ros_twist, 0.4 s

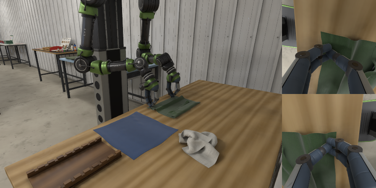R 380 -88 880, 5 0 -100, -100 0 -5, 0, tips 0 -2 146, 12 3 147, -12 3 147. L 382 124 880, 5 0 -100, 99 9 5, 0, tips 0 2 145, 12 -3 146, -12 -3 146. Base. Camera 980 -808 1279, -65 68 -34, 73 69 -1

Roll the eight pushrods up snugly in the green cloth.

right_twist: {linear: {x: 0.009, y: 0.001, z: 0.024}, angular: {x: 0.00, y: 0.00, z: 0.00}}
right_gripper: {position: 0.000}
right_thumb: {thumb_x: 0.000, thumb_y: -0.038, thumb_z: 0.015}
right_index: {index_x: 0.000, index_y: 0.026, index_z: 0.011}
right_middle: {middle_x: 0.000, middle_y: 0.026, middle_z: 0.011}
left_twist: {linear: {x: 0.007, y: 0.000, z: 0.023}, angular: {x: 0.00, y: 0.00, z: 0.00}}
left_gripper: {position: 0.000}
left_thumb: {thumb_x: 0.000, thumb_y: 0.037, thumb_z: 0.014}
left_index: {index_x: 0.000, index_y: -0.025, index_z: 0.010}
left_middle: {middle_x: 0.000, middle_y: -0.025, middle_z: 0.010}
cmd_vel: {linear: {x: 0.000, y: 0.000}, angular: {z: 0.000}}
